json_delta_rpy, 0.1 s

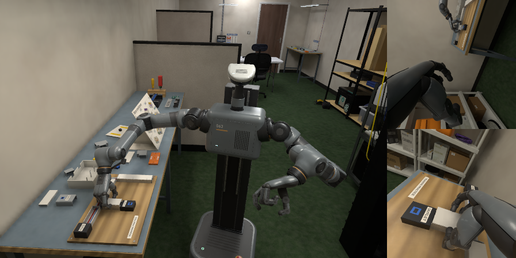R 525 -460 855, -4 27 -96, 100 10 -2, 21, tips 18 21 108, 26 71 109, 6 46 62, -14 43 56. L 561 198 1041, 63 -4 -77, -9 99 -13, 35, tips 17 -11 112, 27 -82 114, 6 -44 75, -13 -40 67. Base. Camera 1230 131 1626, -87 -27 -42, -30 95 2

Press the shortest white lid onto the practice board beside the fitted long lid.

{"right": {"position": {"x": -0.8, "y": -0.1, "z": -0.2}, "grip": 0.06}}
